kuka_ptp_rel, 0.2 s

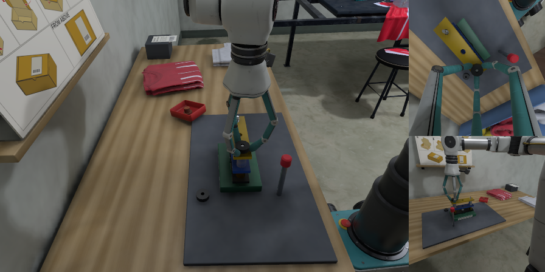R joints 99 19 -96 87 -85 86 140, 521 38 140, 0 0 -100, -30 95 0, 26, tips 0 -19 199, 17 10 199, -17 9 200. Torso joints 314. Camera 625 473 542, -4 -77 -64, -100 8 -4

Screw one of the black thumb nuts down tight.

PTP_REL {A1 -0.25, A2 0.03, A3 0.32, A4 -0.02, A5 -0.21, A6 0.12, A7 -3.81}
GRIP(11.8)
SET_thumb({thumb_x 0.0, thumb_y -8.1, thumb_z 2.4})
SET_index({index_x 9.4, index_y 4.5, index_z 4.3})
SET_middle({middle_x -9.1, middle_y 7.0, middle_z 3.5})
